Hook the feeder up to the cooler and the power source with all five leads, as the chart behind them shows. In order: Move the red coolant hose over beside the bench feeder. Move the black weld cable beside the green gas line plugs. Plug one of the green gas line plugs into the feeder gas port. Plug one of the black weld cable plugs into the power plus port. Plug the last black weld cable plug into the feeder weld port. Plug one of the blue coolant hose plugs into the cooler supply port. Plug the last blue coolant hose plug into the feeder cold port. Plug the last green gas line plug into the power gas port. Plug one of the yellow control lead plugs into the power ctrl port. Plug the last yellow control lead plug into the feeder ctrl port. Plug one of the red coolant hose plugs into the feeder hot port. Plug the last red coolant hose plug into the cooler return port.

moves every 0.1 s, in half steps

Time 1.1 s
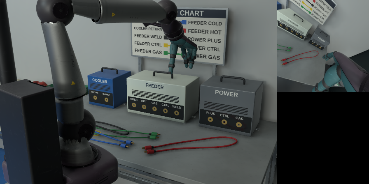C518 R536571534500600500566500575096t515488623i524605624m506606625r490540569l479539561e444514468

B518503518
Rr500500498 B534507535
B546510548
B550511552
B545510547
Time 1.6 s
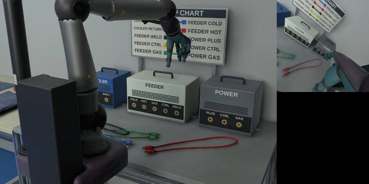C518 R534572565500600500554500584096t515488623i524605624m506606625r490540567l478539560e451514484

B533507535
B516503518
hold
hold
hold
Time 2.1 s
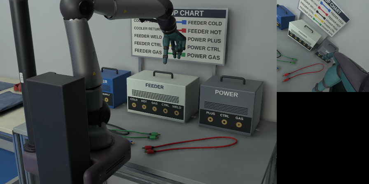C518 R532571574500600500550500586096t515488623i524605624m506606625r490540567l478539560e453514491

hold
hold
hold
hold
R522522503500504500500t500503501i500496501m500496500
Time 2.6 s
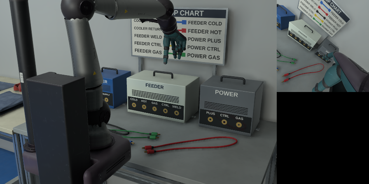C518 R532571574500600500550500586096t515488623i524605624m506606625r490540567l478539560e454514492

R544550511502510502500t500512501i500485501m500488500
R575582520502518502500m500488500
R595604527504522502500t500512500i500489500m500488500
R607618531504524502500t500511500i500489500m500488500
R613624530506526502500t500513500i500489500m500488500
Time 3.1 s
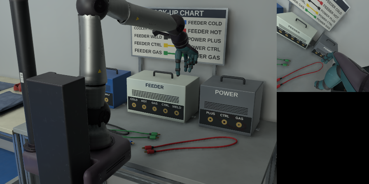C518 R547588579498600502560500580064t515506624i524584626m506586625r490540567l478539560e463514503

R615626530506526502500t500513500i500489500m500488500
R617626530506526500500t500511500i500488500m500488500
R617628530504526500500t500510500i500488500m500488500
R615628530506526500500t500509500i500494500m500495500
R615628530506528500500t500504500i500496500m500495500
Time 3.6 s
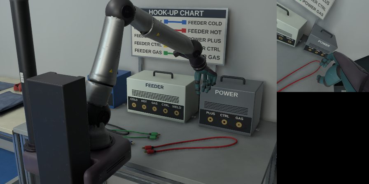C518 R570613586497600505573499568031t515523624i524568626m506571625r490540567l478539560e483520522

R615626530506528500500t500503500m500496500
R615626530506528500500t500502499i500497499m500498499
R615626532506526500500t501512497i499494498m500495498r500500498l501500498
R613626532506526500500t500503500i500499500m500498500r500500499l501500500
R613626532506526500500t500507498i500497499m500496499r500500498l500500499
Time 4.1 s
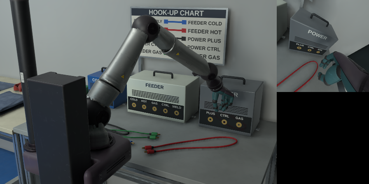C518 R592638592497600508584498554019t516530623i523564625m506565625r490540565l479539559e504536536

R613626532506526498500t499496501i501504501m500502501r500500501l500500501
R611622532506526498500i500503501
R605614531506524498500
R595600529506522498500t500498501i500501500
R575580526506518498500
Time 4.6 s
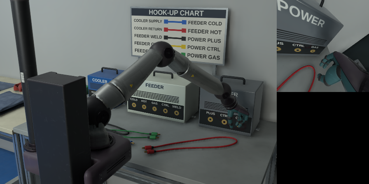C518 R613660598499599512592496540025t515527624i524567625m506567625r490540566l479539559e519561548

R555558520504514498500
R532534513
R516516507
hold
hold
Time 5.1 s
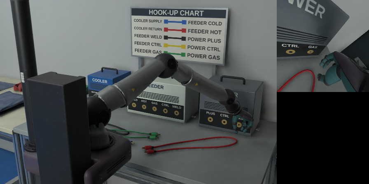C518 R619667600500599513594495535025t515527624i524567625m506567625r490540566l479539559e523573552

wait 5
R498496496
hold
hold
hold
hold
R492510510t501504500i500499500m500499500
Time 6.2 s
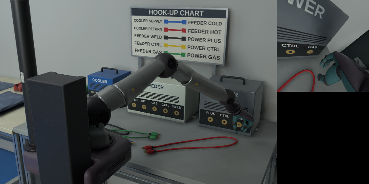C518 R619666600500599513594495535025t515527624i524567625m506567625r490540566l479539559e523573552

R485524523t501510498i499496499m500496499r500500498l500500499
R481538533t500504499i500498499m500498499r500500499l501500500
R481546533t500498500i500499500m500499500r499500500l500500501
R485546525m500501501r500500501l500500501
R490538514
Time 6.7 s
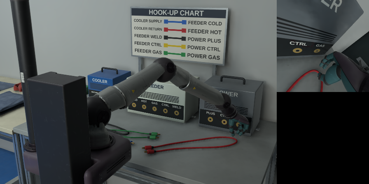C518 R616674606500599513593495535020t515530624i524564625m506565625r490540566l479539560e522578555

R494524504
hold
hold
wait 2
R500500498
R500502498
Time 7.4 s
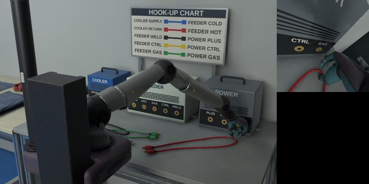C518 R616676606500599513594495535021t515529624i524564625m506565625r490540566l479539560e522581556

R500504498
R498506498
R498506500
R498508500
R498508500
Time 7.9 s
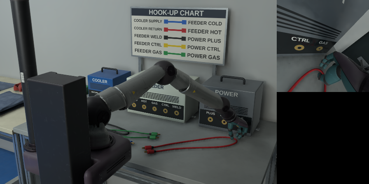C518 R616678606500599513594495535021t515529624i524564625m506565625r490540566l479539560e522582556

R498508498
R498506498
R498508498
R500508498
R500508498
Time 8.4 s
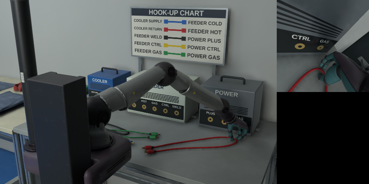C518 R616679606500599513594495535021t515529624i524564625m506565625r490540566l479539560e522583556

R498498498
hold
hold
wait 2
Rt499499501
Rt499503501i500498501m500496500
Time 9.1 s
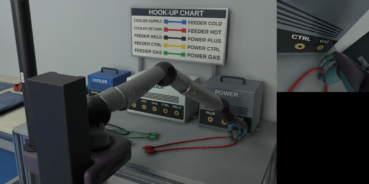C518 R616679606500599513594495535020t515529624i524564625m506565625r490540566l479539560e522583556

Rt500505500i500496500m500495500
Rt500506500i500495500m500495500
Rt500506500i500494500m500495500
Rt500505500i500495500m500495500
R498494498t500506500i500494500m500495500
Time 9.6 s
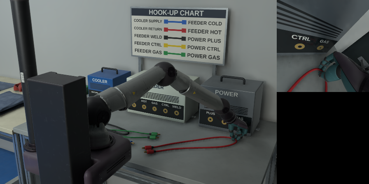C518 R616679606500599513594495535004t515537625i524556626m506557626r490540566l479539560e522583556

R498488498t500506500i500494500m500494500
R498478498t500506500i500494500m500494500
R498470498t500508499i500493499m500493499
R498462498t500509498i500494498m500492498
R498460498t500511496i499495498m500493496r500500499l500500499
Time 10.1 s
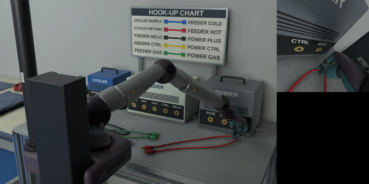C518 R616675606500599513594495535000t515539626i524548625m507554628r490540566l479539560e522580556

R498468498t501517494i498495498m499491495r500500497l500500497
Rt502524491i497493497m498488493l501500497
Rr500500497l501501497
Rr500500497l501501498
Ri498495498r500500497l500500498
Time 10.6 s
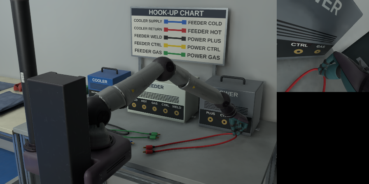C518 R616672606500599513593495535000t514540626i523546624m505554627r490540561l479540555e521578556

Rt503522492r500500497l500500498
Rr500500497l500500498
Rl500501498
Rr500501498l500501498
Rl500501498
hold
R496480496r499501499l500501499
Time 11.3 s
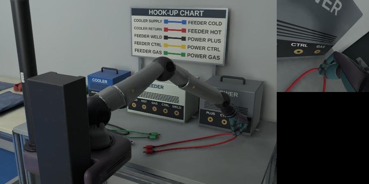C518 R616672606500599513593495535000t514540626i523546624m505554627r491541557l478541551e521578556

R492456494500504500500
R486424494500506502500r499501499
R480402493498510504500r500502499
R476388491498510504500
R472382489498512504500
